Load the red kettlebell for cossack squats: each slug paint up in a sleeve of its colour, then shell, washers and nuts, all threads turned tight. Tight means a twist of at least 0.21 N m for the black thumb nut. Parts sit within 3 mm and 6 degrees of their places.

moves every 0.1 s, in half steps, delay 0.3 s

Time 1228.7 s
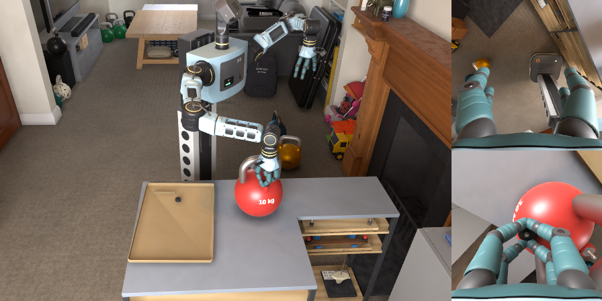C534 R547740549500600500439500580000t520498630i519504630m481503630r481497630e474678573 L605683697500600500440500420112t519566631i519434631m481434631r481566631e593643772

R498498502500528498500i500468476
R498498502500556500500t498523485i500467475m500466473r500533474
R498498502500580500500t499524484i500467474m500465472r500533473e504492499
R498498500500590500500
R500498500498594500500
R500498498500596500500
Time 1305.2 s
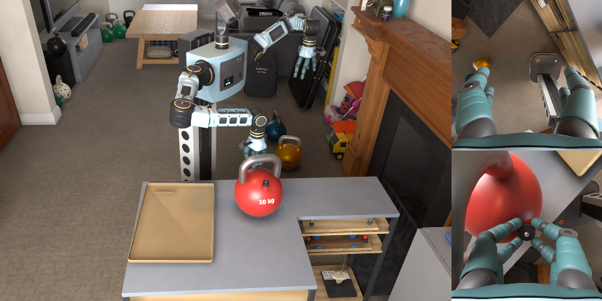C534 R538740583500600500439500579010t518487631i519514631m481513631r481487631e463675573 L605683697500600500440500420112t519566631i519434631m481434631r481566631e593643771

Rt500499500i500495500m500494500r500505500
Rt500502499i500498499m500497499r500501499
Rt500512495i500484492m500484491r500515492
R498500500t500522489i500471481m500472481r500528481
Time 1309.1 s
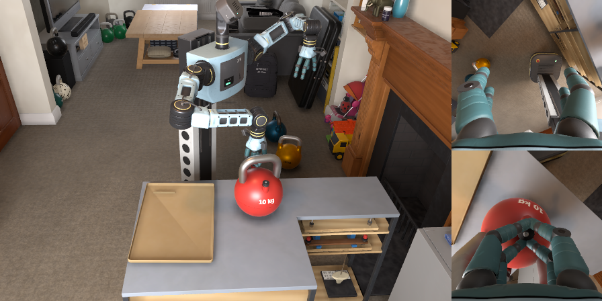C534 R538740583500600500577500564000t519499626i519507631m481505630r481494630e463676573 L606683697500600500440500420112t519566631i519434631m481434631r481566631e593643772

R498500498500374500500r500496500e504496499
R498500500500372500500t500499500r500498500
R500498502500372500500t500503499
R498498502500372500500t500504499r500501500
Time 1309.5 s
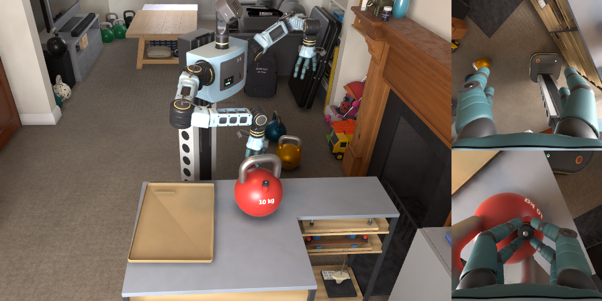C534 R538739583500600500535500594016t518482632i519515631m481514631r481485631e463676573 L605683697500600500440500420112t519566631i519434631m481434631r481566631e593643771

R498498500500378500500
R498502500500410500500
hold
hold
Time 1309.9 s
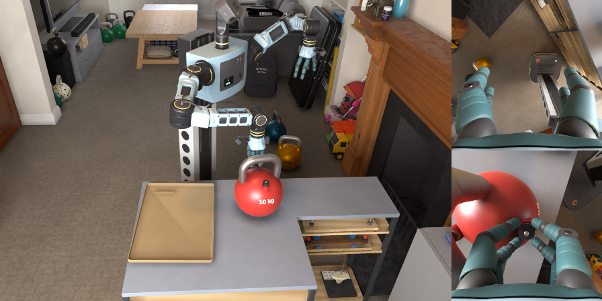C534 R538739583500600500466500594015t518484631i519515631m481515631r481484631e463676573 L605683697500600500440500420112t519566631i519434631m481434631r481566631e593643771

R498502500
hold
R498500500
hold
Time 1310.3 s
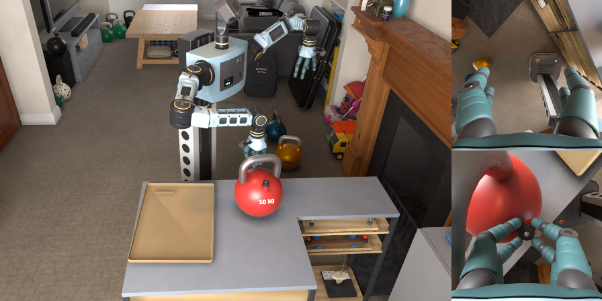C534 R538740583500600500439500579014t518485631i519515631m481515631r481485631e463676573 L605683697500600500440500420112t519566631i519434631m481434631r481566631e593643771

hold
Rt500505500i500495500m500496500r500505500
hold
Rt500505500i500495500m500496500
Rt500505500i500495500m500496500r500505500
Rt500501500i500495500m500496500r500505500
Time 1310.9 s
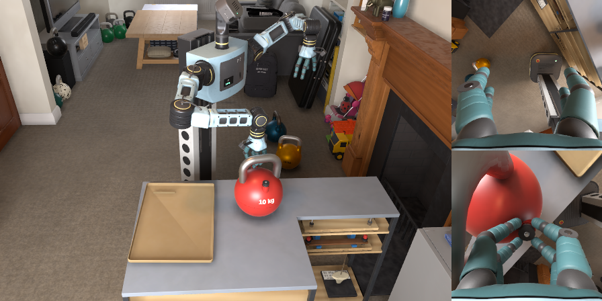C534 R538740583500600500439500579013t518485631i519515631m481515631r481486631e463676573 L605683697500600500440500420112t519566631i519434631m481434631r481566631e593643771

Ri500495500m500495500r500505500
Rt500502499i500498499m500499499r500501499
Rt500512495i500484492m500485493r500515492
Rt500522488i500471480m500472482r500528481
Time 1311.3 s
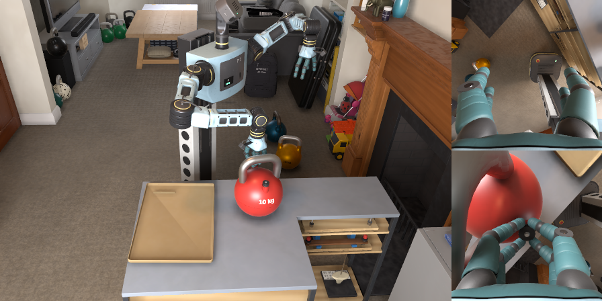C534 R538740583500600500439500579002t518490632i519509631m481511631r481491631e463676573 L605683697500600500440500420112t519566631i519434631m481434631r481566631e593643771

Rt500526484i500464472m500465474r500536473
Rt500522486m500469476
hold
R498496502500514498500
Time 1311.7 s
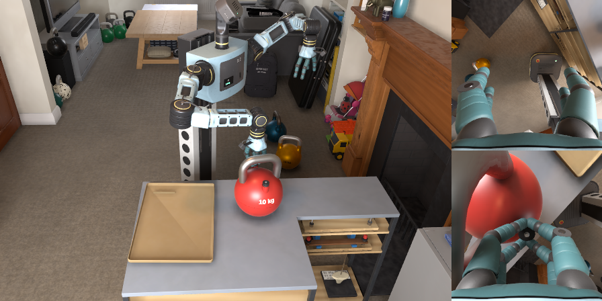C534 R538740583499600500439500580000t519496629i519506630m481504629r481494630e463676573 L605683697500600500440500420112t519566631i519434631m481434631r481566631e593643771

R498496502500542498500e502494500
R498496502500568498500
R498496502500586500500m500472478
R498496502500592500500t499516490i500469477m500475482r500530478
R498496500500594500500t499517489i500468475m500473480r500531476
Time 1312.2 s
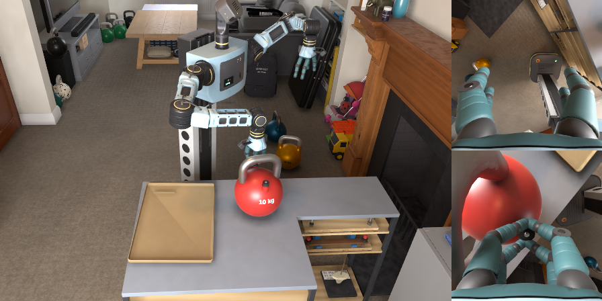C534 R538740583500600500449500586000t519499628i519505630m481502627r481495630e463676573 L605683697500600500440500420112t519566631i519434631m481434631r481566631e593643771

R500498498500594500500t499518488i500466473m500471478r500532474
R499500496500596500500t499517489r500533474
R497500496500580500500
R498500498500552500500
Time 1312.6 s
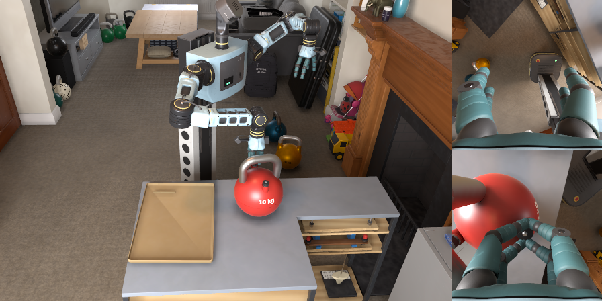C534 R538740584500600500497500600000t519499627i519506631m481503628r481495630e463676573 L605683698500600500440500420112t519566631i519434631m481434631r481566631e593643772

Rm500472479
hold
hold
hold
